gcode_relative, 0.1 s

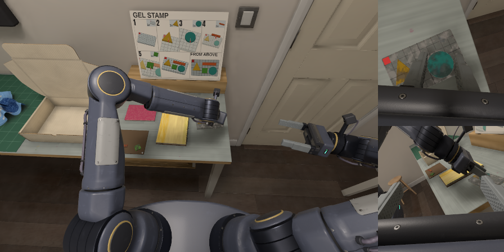R 373 -298 210, 29 95 -7, 90 -30 -33, 110. L 548 -92 53, 53 -20 -83, -36 -93 0, 37. Base. Camera 46 2 682, 58 3 -81, 5 -100 0

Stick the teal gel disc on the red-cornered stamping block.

T2 G91 G1 X0.7 Y-4.2 Z-0.5 A0.0 B-0.2 C-0.6 S34.8
